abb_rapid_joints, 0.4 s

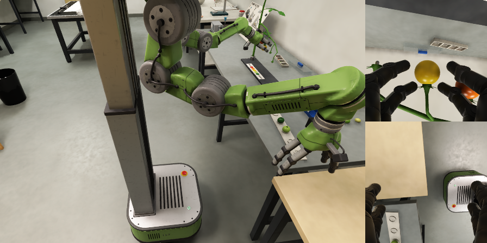R joints 33 -17 82 50 114 155 -96, 428 -419 974, 0 0 -100, -100 4 0, 126, tips 18 -74 147, 18 74 147, -18 74 147, -18 -74 147. L joints 33 13 43 45 38 -58 -102, 707 511 972, 80 16 -57, -20 98 -1, 52, tips 19 37 146, 18 -31 146, -18 -21 147, -18 26 147. Torso joints 740. Base. Camera 49 -768 1456, 7 77 -63, 99 -10 -1
T_ROB_R: MoveAbsJ [32.7,-16.8,82.4,49.6,114.3,154.5,-96.0], vmax, fine, tool0;
T_ROB_R: g_MoveTo 126.1;
T_ROB_R: Set_thumb [18.4,-73.9,146.7];
T_ROB_R: Set_index [18.4,73.7,146.7];
T_ROB_R: Set_middle [-18.4,73.7,146.7];
T_ROB_R: Set_ring [-18.4,-73.7,146.7];
T_ROB_L: MoveAbsJ [32.8,12.7,42.8,45.1,38.5,-57.9,-102.0], vmax, fine, tool0;
T_ROB_L: g_MoveTo 52.0;
T_ROB_L: Set_thumb [18.6,36.7,145.8];
T_ROB_L: Set_index [18.4,-31.3,146.4];
T_ROB_L: Set_middle [-18.4,-20.9,146.7];
T_ROB_L: Set_ring [-18.4,26.3,146.6];
Set_torso [740.3];
Set_base [0.0,0.0,0.0];

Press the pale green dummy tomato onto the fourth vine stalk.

T_ROB_R: MoveAbsJ [32.7,-16.9,82.5,49.6,114.3,154.6,-96.1], vmax, fine, tool0;
T_ROB_R: Set_index [18.4,73.6,146.7];
T_ROB_R: Set_middle [-18.4,73.6,146.7];
T_ROB_R: Set_ring [-18.4,-73.6,146.7];
T_ROB_L: MoveAbsJ [32.9,12.5,42.8,45.2,38.6,-57.9,-102.1], vmax, fine, tool0;
T_ROB_L: g_MoveTo 40.7;
T_ROB_L: Set_thumb [18.6,29.0,146.4];
T_ROB_L: Set_index [18.4,-28.6,146.4];
T_ROB_L: Set_middle [-18.4,-21.2,146.8];
T_ROB_L: Set_ring [-18.4,26.6,146.6];
Set_base [0.0,0.1,0.0];
